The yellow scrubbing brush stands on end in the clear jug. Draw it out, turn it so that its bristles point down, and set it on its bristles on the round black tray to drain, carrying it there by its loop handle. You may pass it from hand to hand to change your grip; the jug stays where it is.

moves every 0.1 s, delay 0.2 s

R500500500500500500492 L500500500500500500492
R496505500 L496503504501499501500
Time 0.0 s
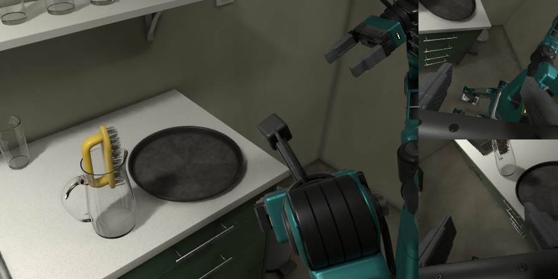C537 R570601451421553469474517595094e644635491 L531596346514562577594467509094e549617263

R490514499500499500500 L490507511502497502500
R477522496501498500500 L482513521503495504500
R463526495502497501500 L474518530504493506500
R454525494502497501500 L470522534505491507500
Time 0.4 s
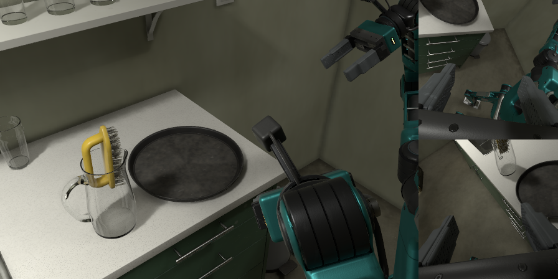C537 R565606450421553468473516595086e640639493 L527599351509561579595470513086e548619264

R449520494501497500500 L469523535505491507500
R446514494501497500500 L468523535506491507500
R445509495501498501500 L467523534506491506500
R444507495501498501500e427517499 L467523534505492506500
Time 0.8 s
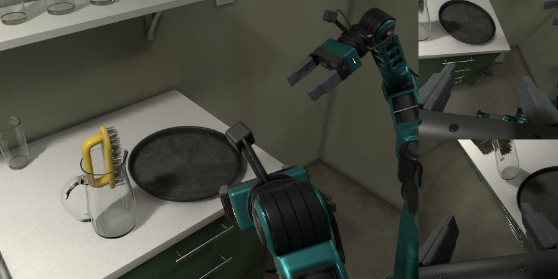C537 R544615448423554466468514594086e623642497 L514608366492555583595479523086e544623267

R445504494501498501500e439509492 L468522533505492507500
R445502494502498501500 L468522533505491507500
R445501495502498501500 L467522532506491507500
R444501495501498501500 L465521532506491507500e490503518
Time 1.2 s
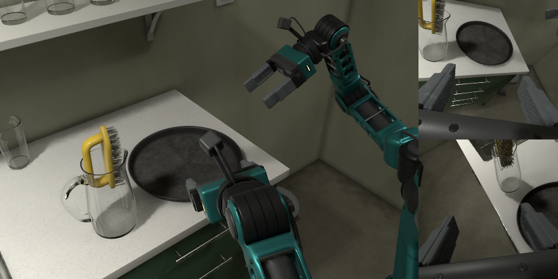C537 R517618445424554464464511593086e595647494 L498620383475545585593486535086e539626274

R445500495501498501500 L465521532506490507500
R445499495501498501500 L465520531506490507500
R444499496501498501500 L464520531506490507500
R444501496501498501500 L462518530506489508500
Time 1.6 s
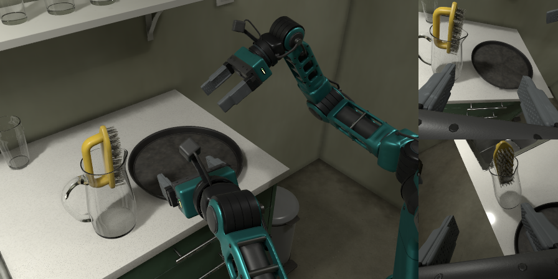C537 R492618443425554462460509591086e576646485 L483629397459534584588492546086e534628283

R445502495501498501500 L462517529506489508500
R445504495501498501500 L460515528507489509500
R445507495501498502500 L458512527508488509500
R454510496501498502500 L464509521507489508500
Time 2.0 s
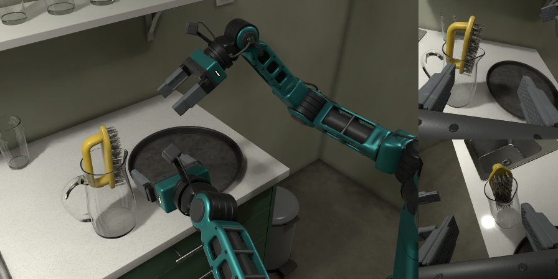C537 R468619440427555460456507590086e561642473 L467636410443520579581498559086e529633298

R468510497501498501500 L473505514505491506500
R483507499501499501500 L484501506503494504500
R494503501
hold
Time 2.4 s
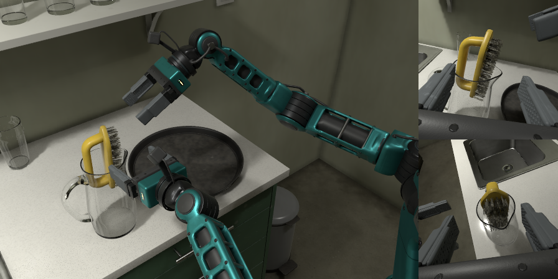C537 R456623438427555459454505588086e554638464 L457638415434511574574500567086e527644310

L499499500
hold
hold
hold
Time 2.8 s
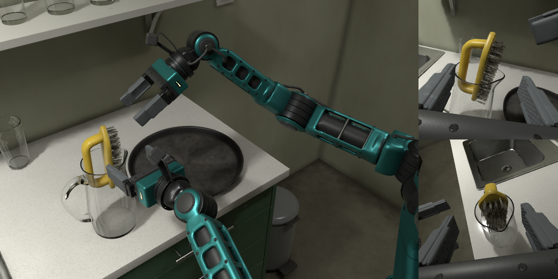C537 R456623439427554459454505589086e554639464 L457638416433511574574500567086e527644310

R493506497499500501500 L494503504
R485515493499500502500 L487506511
R475527490499500503500 L478511519
R471532488498500504500 L473513523
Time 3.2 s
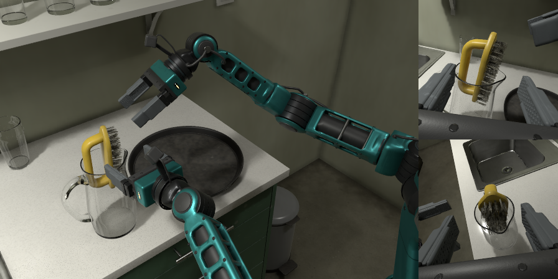C537 R453626437426553458454505589086e553640463 L454639418433511574574500567086e527644314

R478525490 L480509517
R488513494 L490504508
R493506495 L495502504
R493506495 L495504504
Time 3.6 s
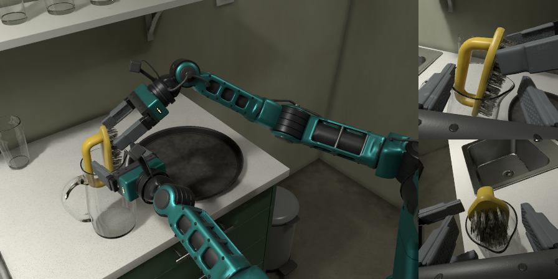C537 R444636433424550457454505588086e550644458 L446643425433511574574500567086e529641327

R492507496 L494505505
R492507496 L495505505500500499500
R493506496 L495503505500500500500e507490516
R493506496 L494499505500499501500e506498516
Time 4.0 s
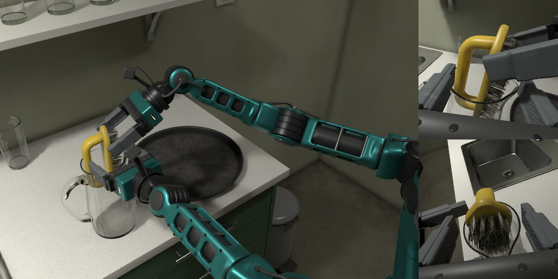C537 R440639431424550457454505588086e548644454 L444645427433511574574500567086e531639332

R493506497500500500460 L494498504e503513514
R495504497500500500460 L496508503e503519509
R497501498500500500460 L497514500e501513504
R499499500500500500460 L499514500e500508500
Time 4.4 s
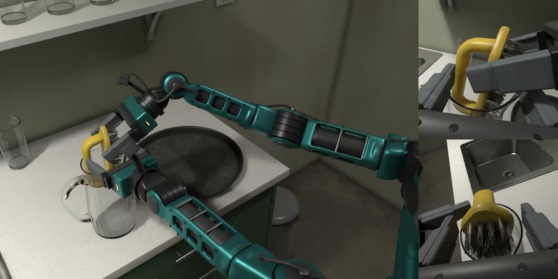C537 R437642430424550457454505588080e547643451 L442646429432510573573500568086e533642338

R500500501500500500460 L500519500e500508500
R499502501500500500460 L499521501
R499502499500499500490
R499502500500499500490
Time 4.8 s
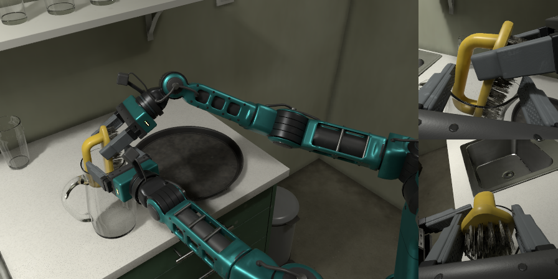C537 R438641430424549458454505589062e547643451 L442646428432506573573499568086e532644338

R499502500500499499490
hold
hold
hold
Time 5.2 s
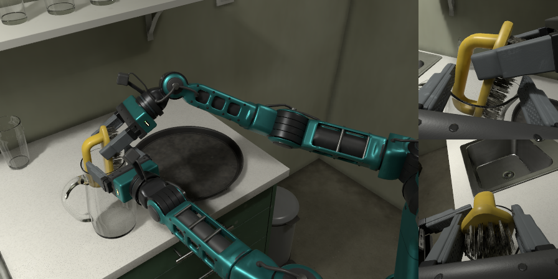C537 R437641430424549458454505589062e547643451 L442646428432505573573499568086e532644338

hold
R499500500
R499498500
R499496500
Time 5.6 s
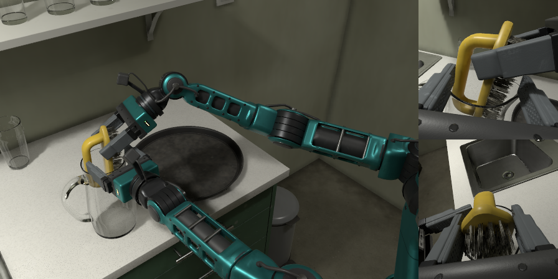C537 R437641430424549458454505589062e547643451 L442646428432505573573499568086e532644338

R499494500
R499492500
R500490500499499501500
hold
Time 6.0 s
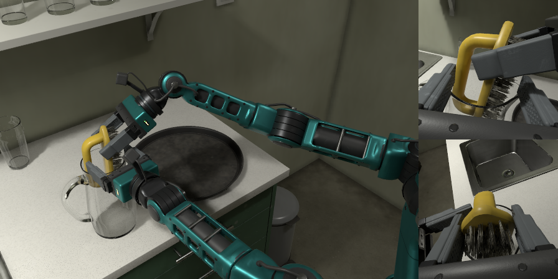C537 R437641430425551458454505589062e546641450 L442646429432505573573499568085e533644338

hold
hold
hold
hold
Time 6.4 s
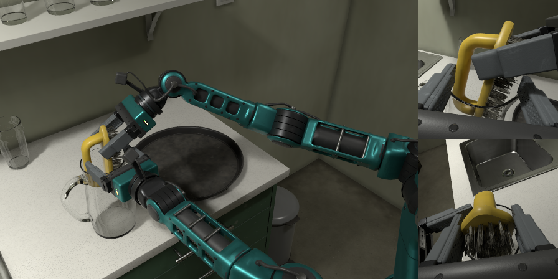C537 R437641430425551458454505589062e546641450 L441646429432505573573499568085e533644339

hold
hold
hold
hold
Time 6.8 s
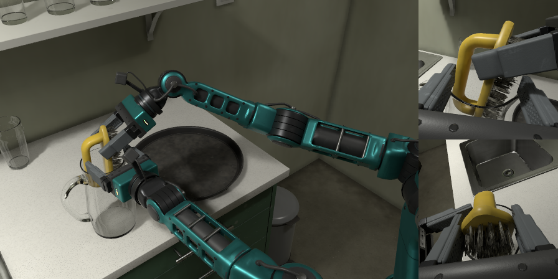C537 R437641430425551458454505589062e546641450 L441646429432505573573499568085e533644339

hold
hold
hold
hold
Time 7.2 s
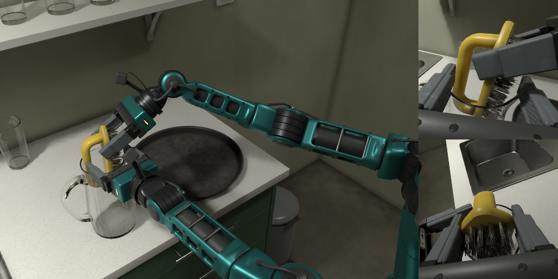C537 R437641430425551458454506589062e546641450 L441646429432505573573499568085e533644339

hold
hold
hold
hold
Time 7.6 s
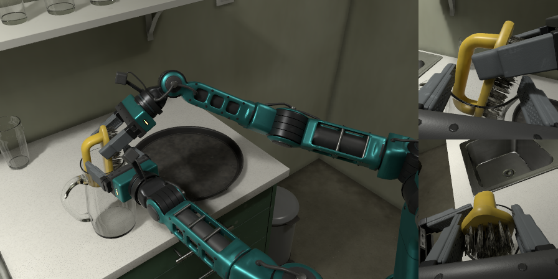C537 R437641430425551458454506589062e546641450 L441646429432505573573499568085e533644339

hold
hold
hold
hold
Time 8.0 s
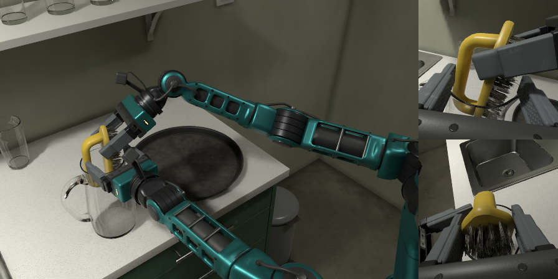C537 R437641430425551458454506589062e546641450 L441646429432505573573499568085e533644339

hold
hold
hold
hold
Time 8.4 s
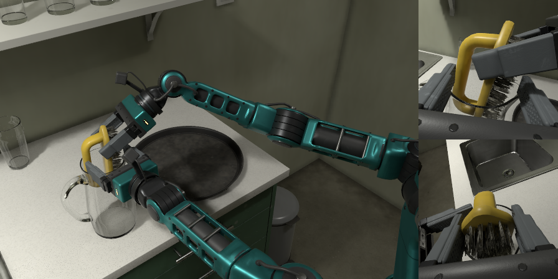C537 R437641430425551458454506589062e546641450 L441646429432505573573499568085e533644339

hold
hold
hold
hold
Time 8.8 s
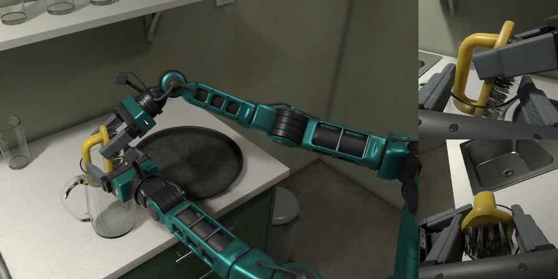C537 R437641430425551458454505589062e546641450 L441646429432505573573499568085e533644339

hold
hold
R501490500
hold
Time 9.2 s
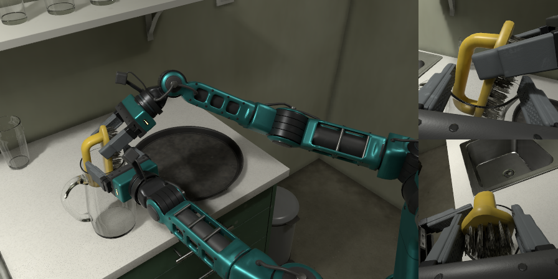C537 R437641430425551458454505589062e546641450 L441646429432505573573499568085e533644339

hold
hold
hold
hold
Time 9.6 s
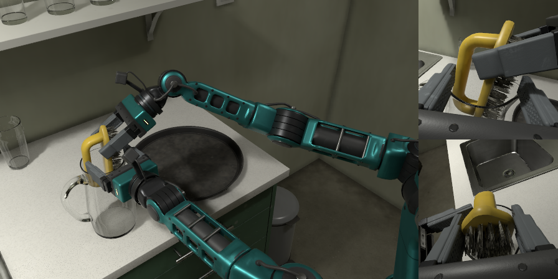C537 R437641430425551458454506588062e546641450 L441646429432505573573499568085e533644338

hold
hold
hold
hold
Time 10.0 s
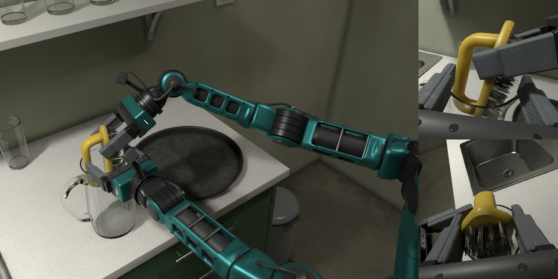C537 R437641430425551458454506588062e546641450 L441646429432505573573499568085e533644338

hold
hold
hold
R500490500
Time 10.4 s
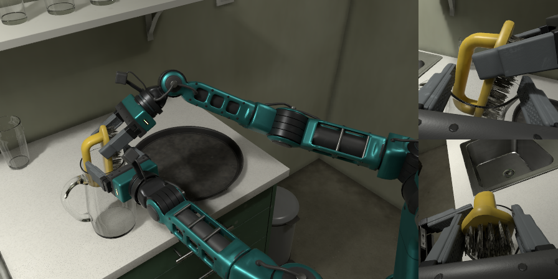C537 R437641430425551458454506588062e546641450 L441646429432505573573499568085e533644338

hold
hold
R500490500
hold
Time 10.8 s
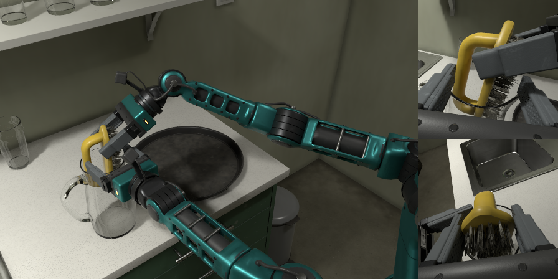C537 R437641430425551457453505588062e546641450 L441646429432505573573499568085e533644338

hold
hold
hold
hold
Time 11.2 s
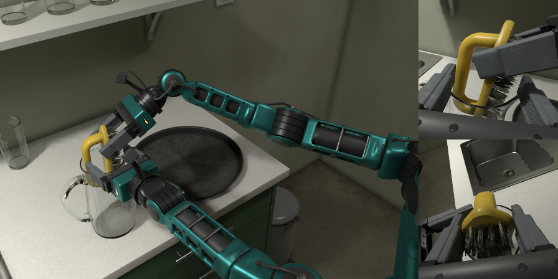C537 R437641430425551457453506588062e546641450 L441646429432505573573499568085e533644338

hold
hold
hold
hold
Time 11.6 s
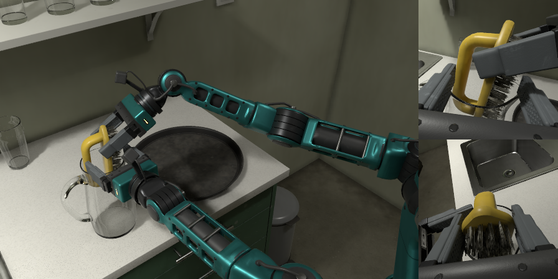C537 R437641430425551457453506588062e546641450 L441646429432505573573499568085e533644338

hold
hold
hold
hold
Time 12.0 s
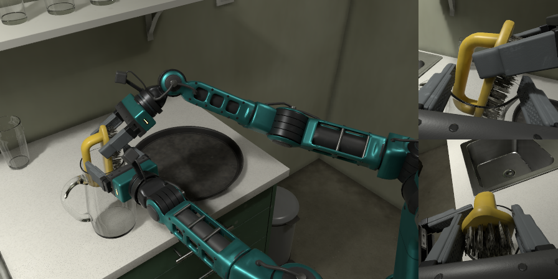C537 R437641430425551457453506588062e546641450 L441646429432505573573499568085e533644338

hold
hold
hold
hold
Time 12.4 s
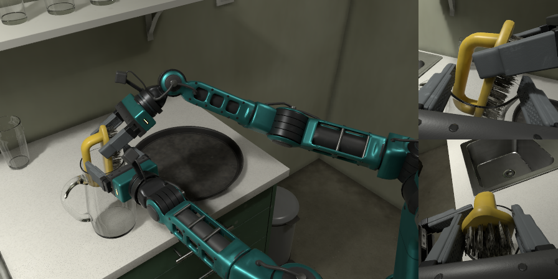C537 R437640430425551457453506588062e546641450 L441646429432505573573499568085e533644338

hold
hold
hold
R500490500
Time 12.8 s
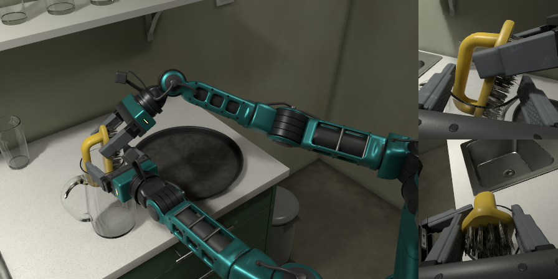C537 R437640430425551457453506588062e546641450 L441646429432505573573499568085e533644338

hold
hold
hold
hold
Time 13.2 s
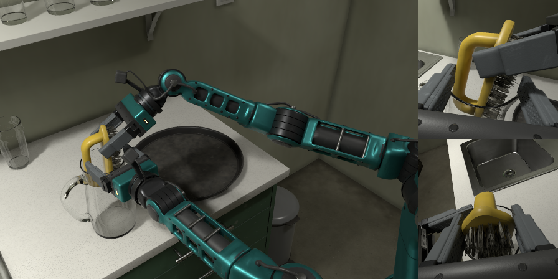C537 R437640430425551457453506588062e546641450 L441646429432505573573499568085e533644338

hold
hold
hold
hold
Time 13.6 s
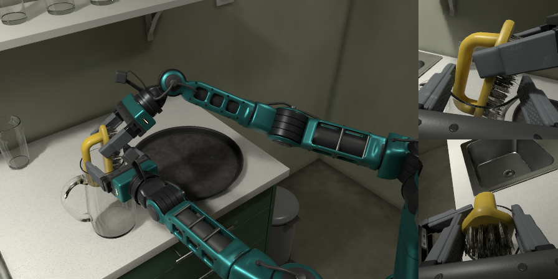C537 R437640430425551457453506588062e546641450 L441646429432505573573499568085e533644338

hold
hold
hold
hold
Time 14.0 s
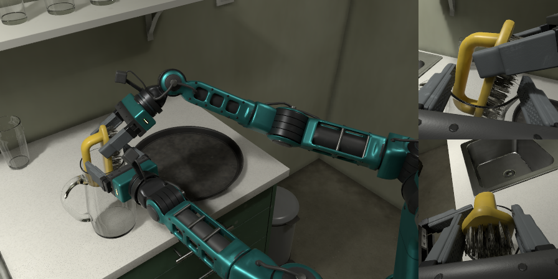C537 R437640430425551457453506588062e546641450 L441646429432505573573499568085e533644338

hold
hold
hold
hold
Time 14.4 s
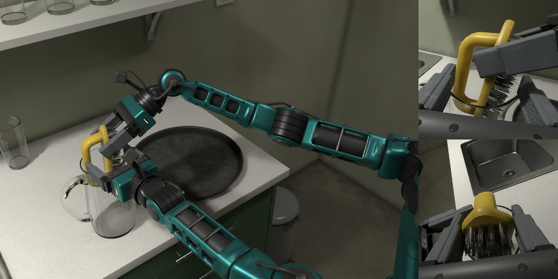C537 R437640430425551457453506588062e546641450 L441646429432505573573499568085e533644338

hold
hold
hold
hold
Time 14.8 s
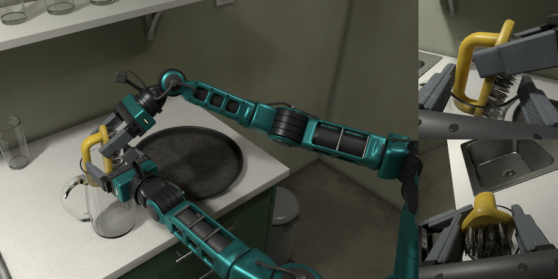C537 R437640430425551457453506588062e546641450 L441646429432505573573499568085e533644338

hold
hold
hold
hold
